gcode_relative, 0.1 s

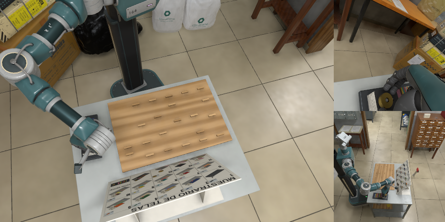R 437 -430 80, 0 -2 -100, -86 -52 1, 33, tips 15 23 125, 24 70 126, 6 71 125, -10 41 66, -21 39 59. Base. Camera 799 -317 946, -35 25 -90, 53 85 3

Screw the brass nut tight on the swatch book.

G91 G1 X0.0 Y0.0 Z0.0 A0.0 B0.0 C-8.1 S20.0
M100 (thumb) 0.1 0.9 0.0
M100 (index) 0.0 -1.0 0.0
